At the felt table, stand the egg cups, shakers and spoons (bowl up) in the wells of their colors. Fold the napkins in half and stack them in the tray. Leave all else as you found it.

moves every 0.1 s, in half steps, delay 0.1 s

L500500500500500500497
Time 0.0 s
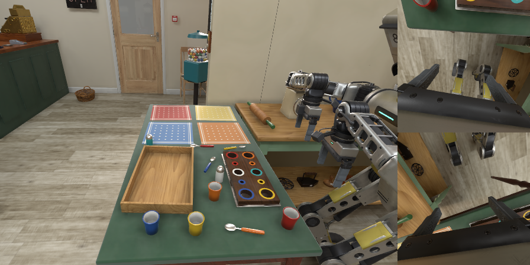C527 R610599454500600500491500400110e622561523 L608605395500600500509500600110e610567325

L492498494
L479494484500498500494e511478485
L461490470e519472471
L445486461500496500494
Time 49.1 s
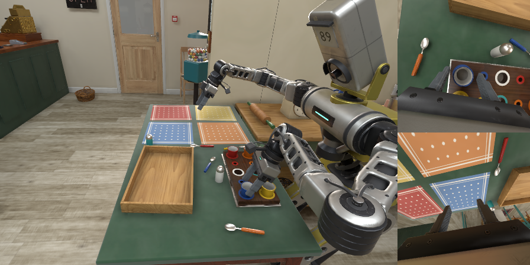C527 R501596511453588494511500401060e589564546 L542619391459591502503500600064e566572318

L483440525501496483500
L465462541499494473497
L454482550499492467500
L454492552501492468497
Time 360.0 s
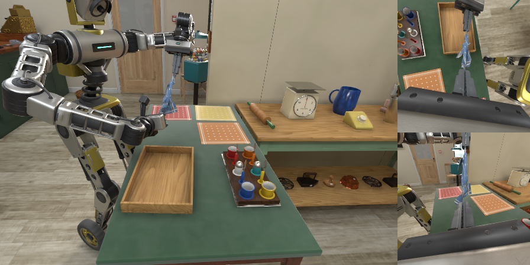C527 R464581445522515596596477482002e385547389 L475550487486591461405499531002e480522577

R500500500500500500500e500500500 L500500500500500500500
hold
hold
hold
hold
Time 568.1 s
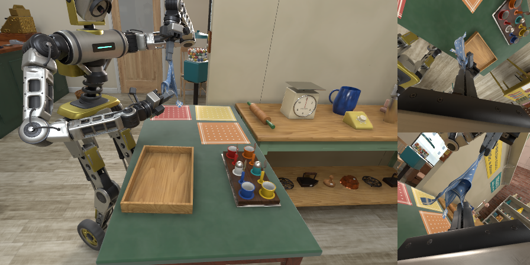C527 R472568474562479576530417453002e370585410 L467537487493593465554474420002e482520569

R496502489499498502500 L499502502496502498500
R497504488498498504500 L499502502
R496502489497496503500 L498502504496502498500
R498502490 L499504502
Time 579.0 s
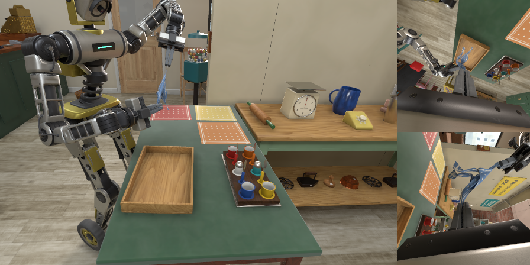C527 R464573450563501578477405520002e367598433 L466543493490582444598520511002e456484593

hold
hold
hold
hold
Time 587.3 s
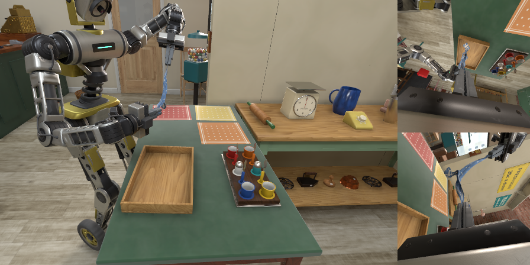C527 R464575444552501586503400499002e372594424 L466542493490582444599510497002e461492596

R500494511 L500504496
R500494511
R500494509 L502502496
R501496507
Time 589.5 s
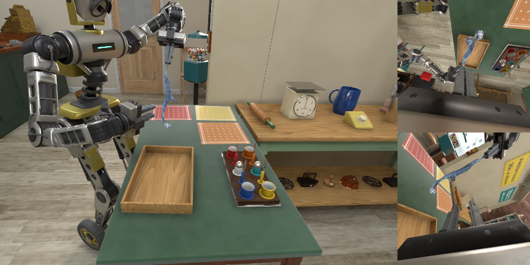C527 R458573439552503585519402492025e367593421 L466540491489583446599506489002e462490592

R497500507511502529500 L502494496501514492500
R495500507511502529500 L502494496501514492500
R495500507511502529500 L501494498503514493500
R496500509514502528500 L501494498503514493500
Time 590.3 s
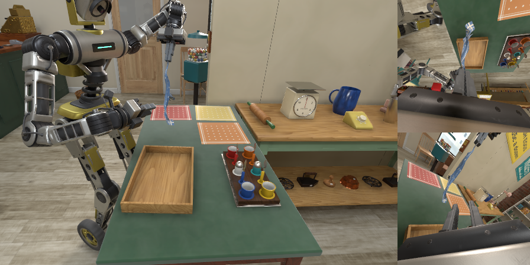C527 R457573443552510585557422474025e364592418 L466538490488587452595496469002e464489588

R494500508514504532500 L502492496502516490500
R497498507511504529500 L499494497504514491500e499488487
R497500507511502529500 L501494498503514493500
R494500508512502527500 L501494498503514493500
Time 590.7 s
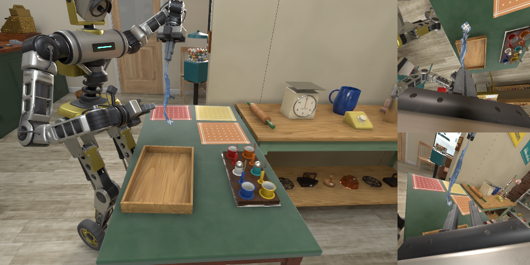C527 R456573444552514585572439466025e362590416 L466536489489588455591491460002e464487586

R494500508512502527500 L501496498503514493500
R497500507512502527500e502498496 L501496498503514493500
R497498507512502527500e502498496 L502494496503514493500
R496500509511502529500e501496494 L502494496503512493500
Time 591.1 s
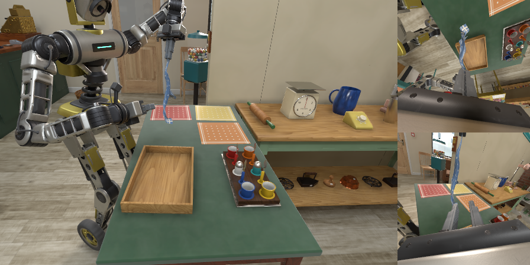C527 R455573446550516585582458460025e362589415 L467535489489590458586487450002e464486584

R495500507511502529500 L501494498503512493500
R495498507512502527500 L501494498501514492500
R494498508514502528500 L502494496501514492500
R496500509512502527500 L501496498503512493500
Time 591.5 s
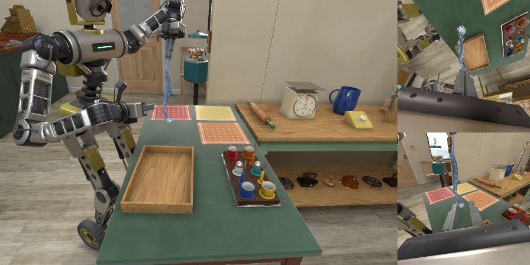C527 R454573447547519586588480456025e362588413 L467534488490591460580483442002e465485582

R498500506509502524500 L501496498503512493500
R498498504508502517500 L501496498502510494500
R497500503505502513500 L501496498502506496500
R497500503503500508500 L500498500501504498500
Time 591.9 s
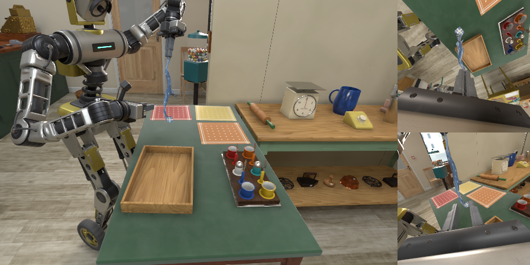C527 R453573449545520587589498454025e362587412 L467533488491593463574481436002e465485580

R499500502
hold
hold
hold
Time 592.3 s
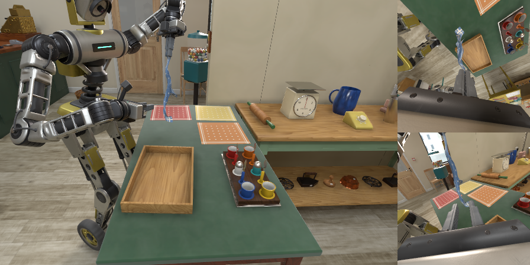C527 R453573449545521587589500454025e361587411 L467533488491593464573481435002e465485580

hold
hold
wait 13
L500500500499506497500
L500498500498514495500
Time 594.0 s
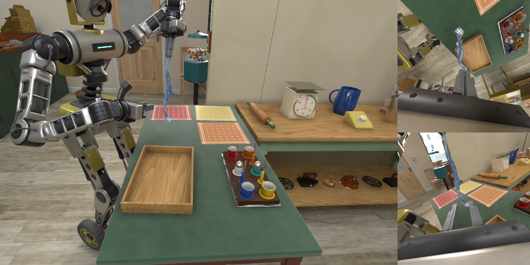C527 R453573449545521587589500454025e361587411 L467533488491593463573481435002e465485580

L500498500499522493500
L500498500498528490500e501500498
L500498500498530488500
L499496502499530487500
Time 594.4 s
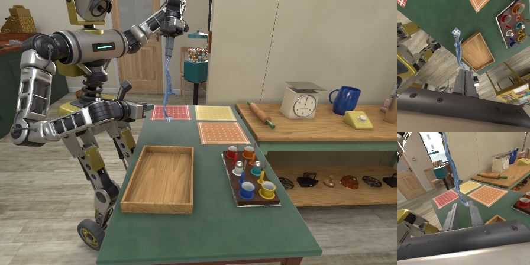C527 R453573449545521587589500454025e361587411 L467533488491593463562477425002e465485580

L499498502498532488500
L500498500497532488500
L502496501497530488500
L499498502498530488500
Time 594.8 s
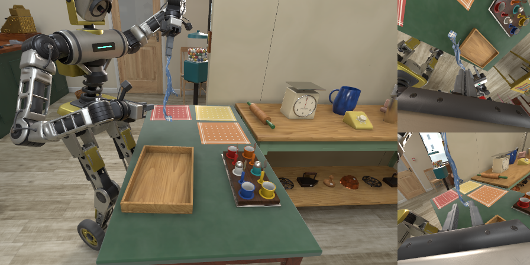C527 R453573449545521587589500454025e361587411 L467532488491593464543471415002e466487580

L499498502498532488500
L500498500498532488500
L502496501498530488500
L500496500498530488500
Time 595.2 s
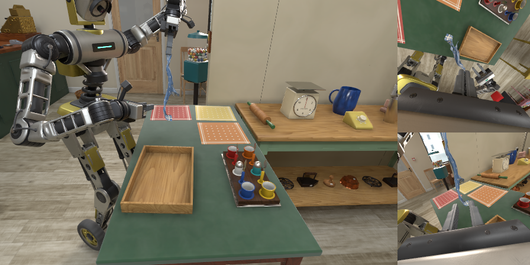C527 R453573449545521587589500454025e361587411 L467531488491593465517467407002e468488579

L500498500497532488500e500502500
L499498502497532488500
L499498502498530488500
L499498502498530488500
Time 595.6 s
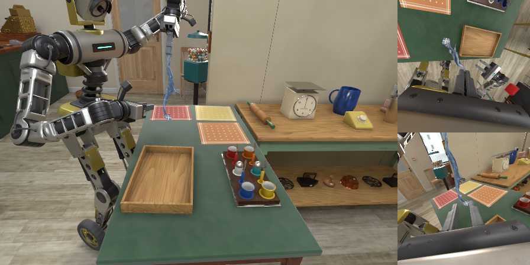C527 R453573449545521587589500454025e362587411 L467531488491593465492464407002e468489579

L500498500498532488500
L502496501498532488500
L502496501498530488500
L500498500497530488500
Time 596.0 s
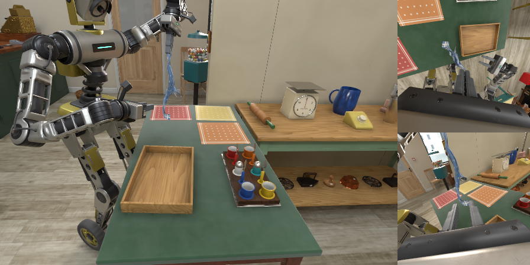C527 R453573449545521587589500454025e362587411 L467530489491594466468465412002e469491579

L499498502497532488500
L499496502498532488500e500500500
L502498501498530488500
L500498500498530488500
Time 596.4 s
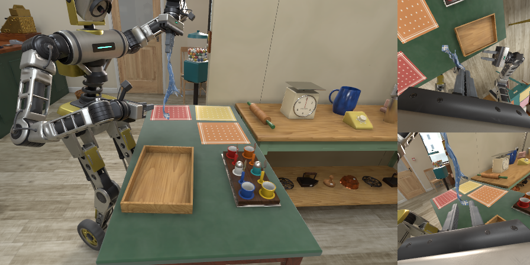C527 R453573449545521587589500454025e362587411 L467529489492594466445468423002e470492578

L500500500498532488500
L500500500498532488500
L500500500498532490500
L500500500498532490500
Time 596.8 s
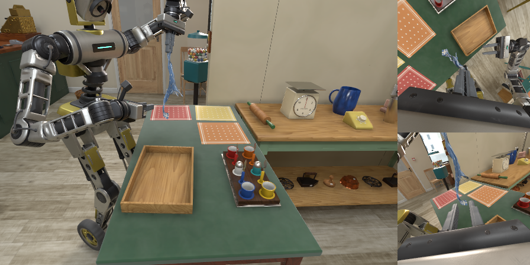C527 R453573449545521587589500454025e362587411 L467529489492594467427472438002e471493578

L500500500498530490500
L498500499498530488500e501498498
L500500500498532488500
L500500500498532488500
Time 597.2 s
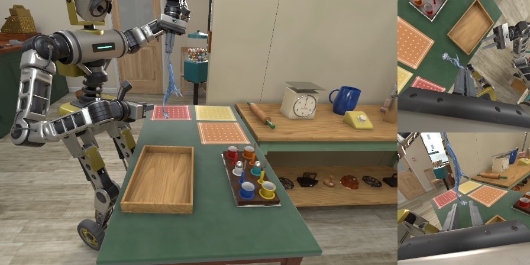C527 R453573449545521587589500454025e362587411 L467529489492594467412478457002e472494577

L500500500498532490500
L500500500498532490500
L500500500498530488500
L500500500498530488500
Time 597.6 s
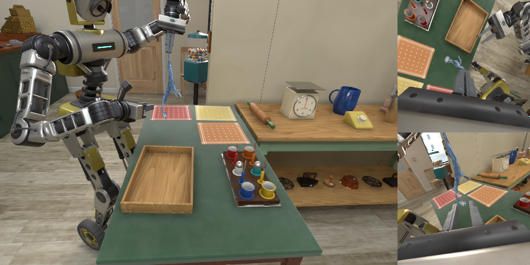C527 R453573449545521587589500454025e361587411 L467529489492594468403484480002e473495577

L500500500498532488500
L500500500498532490500e501500498
L500500500498532490500
L500498500498530488500
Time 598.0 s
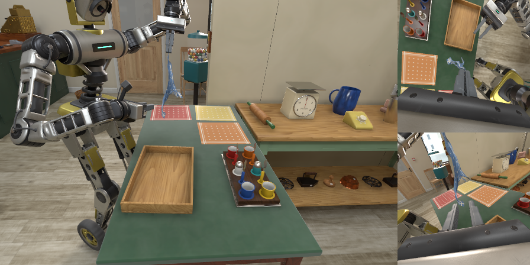C527 R453573449545521587589500454025e361587411 L467529489492595469400492503002e474496576

L500500500498530488500
L500500500498532488500
L500500500498532490500
L500500500498532490500
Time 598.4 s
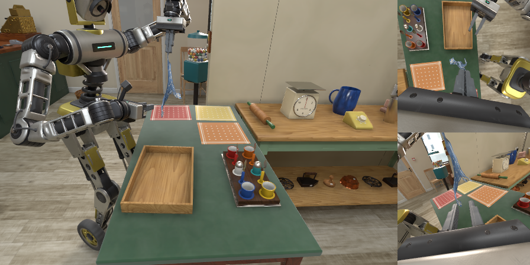C527 R453573449545521587589500454025e361587411 L467529489492595469403500523002e474497575

L500500500498532488500
L500500500498530488500
L500500500498526490500
L500500500499522493500e500500500
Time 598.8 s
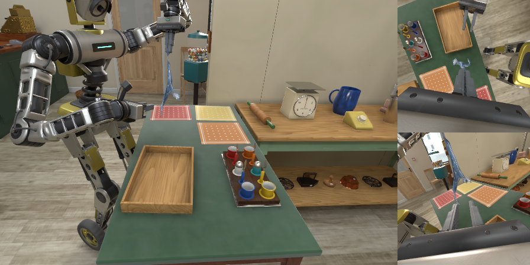C527 R453573449545521587589500454025e361587411 L467529489493595470413509548002e475499574

L500500500498518495500
L500500500500514496500
hold
hold
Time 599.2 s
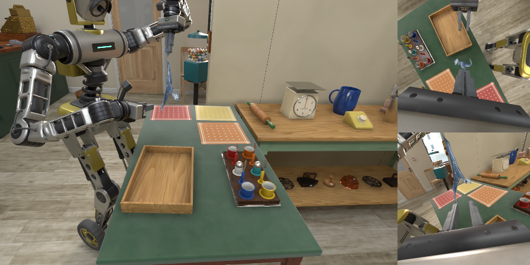C527 R453573449545521587589500454025e361587411 L467529489493595470421513559002e475499574

hold
hold
hold
hold
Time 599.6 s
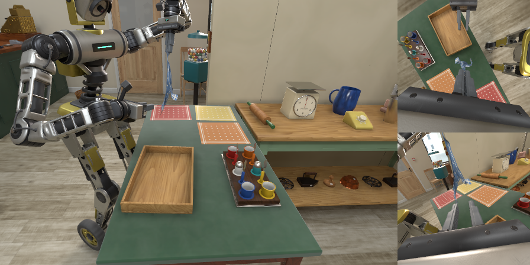C527 R453573449545521587589500454025e361587411 L467529489493595470421513560002e475499574

hold
hold
hold
hold
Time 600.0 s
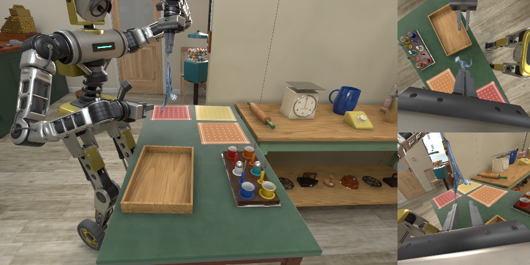C527 R453573449545521587589500454025e361587411 L467529489493595470421513560002e475499574

hold
hold
hold
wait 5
R503502503500502496500
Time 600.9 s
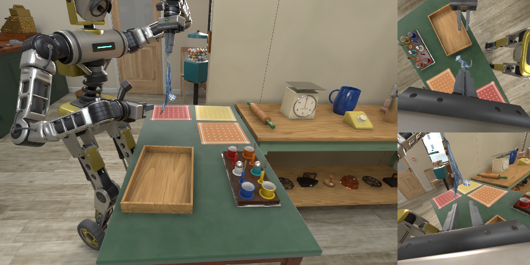C527 R453573449545521587589500454025e361587411 L467529489493595470421513560002e475499574

R506502507499504487500
R507504509498506480500
R510506511498508475500
R511506514497508472500
